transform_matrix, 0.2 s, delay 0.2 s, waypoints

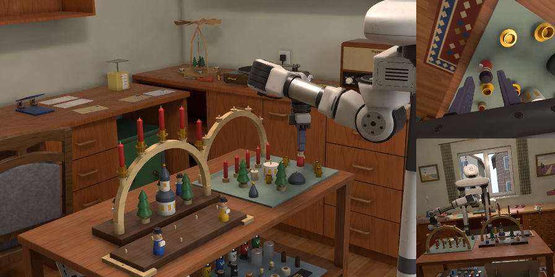R 618 -407 85, 0 0 -100, -49 87 1, 39. Base. Camera -143 1484 706, 50 -82 -28, -86 -51 -3
matrix: -0.869 -0.495 -0.004 0.618 -0.495 0.869 0.005 -0.407 0.001 0.006 -1.000 0.085; gripper: 0.039
base: 0.000 0.000 0.000

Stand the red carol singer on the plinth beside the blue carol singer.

matrix: -0.871 -0.491 -0.002 0.619 -0.491 0.871 0.002 -0.407 0.000 0.002 -1.000 0.058
base: -0.001 0.000 0.000
